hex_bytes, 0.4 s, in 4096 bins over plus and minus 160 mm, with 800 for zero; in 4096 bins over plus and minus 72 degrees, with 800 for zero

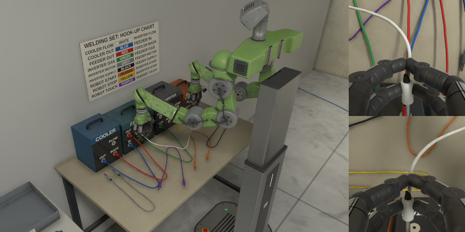R 140 1015 1771, 1 100 0, -66 1 -75, 0, tips 18 -3 146, 18 7 147, -18 14 145, -18 -11 145. L -166 1024 1427, 1 100 0, -68 1 -73, 0, tips 19 3 146, 18 -7 146, -18 -12 145, -18 13 145. Base. Camera 1227, 0 53 85, 100 -1 0

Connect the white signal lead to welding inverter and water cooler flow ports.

7D5CAB8727F37FA800FFF800800800800800800800800800800800800789C5B9BC7FF7F480FFFF800800800800800800800800800800800800800800800
